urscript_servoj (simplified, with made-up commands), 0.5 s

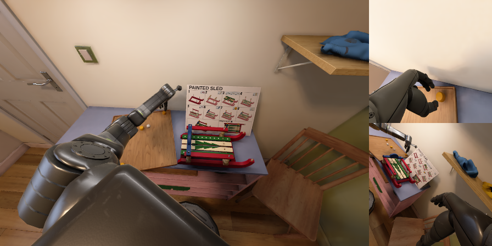R joints 73 59 -30 78 95 -103 -36, 471 -400 410, 0 0 -100, 57 82 0, 96, tips 15 -12 123, 21 106 124, 4 106 125, -13 107 122, -28 104 102. L joints 35 42 -22 68 10 -86 77, 513 542 68, 0 0 -100, -24 -97 0, 30, tips 15 -24 124, 24 -70 125, 6 -69 125, -10 -40 66, -21 -39 59. Torso joints 369. Base. Head 34 49. Camera 58 44 658, 54 37 -75, 57 -82 0
right: servoj([1.2759, 1.0261, -0.5257, 1.3577, 1.6561, -1.7942, -0.6328])
right: rq_move(0)
right: set_thumb([0.015, -0.012, 0.123])
right: set_index([0.021, 0.106, 0.124])
right: set_middle([0.004, 0.106, 0.125])
right: set_ring([-0.013, 0.107, 0.122])
right: set_little([-0.028, 0.104, 0.102])
left: servoj([0.6137, 0.7267, -0.3910, 1.1909, 0.1793, -1.4929, 1.3481])
left: rq_move(175)
left: set_thumb([0.015, -0.024, 0.124])
left: set_index([0.024, -0.070, 0.125])
left: set_middle([0.006, -0.069, 0.125])
left: set_ring([-0.010, -0.040, 0.066])
left: set_little([-0.021, -0.039, 0.059])
set_torso([0.369])
set_base([0.000, 0.000, 0.0000])
set_head([0.6008, 0.8489])

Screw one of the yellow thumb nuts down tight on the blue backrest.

right: servoj([1.2764, 1.0251, -0.5262, 1.3566, 1.6557, -1.7943, -0.6332])
left: servoj([0.6041, 0.7085, -0.3968, 1.1536, 0.1645, -1.4527, 1.3593])
left: rq_move(174)
left: set_little([-0.021, -0.038, 0.059])
set_base([0.000, 0.000, -0.0001])
set_head([0.5986, 0.8487])
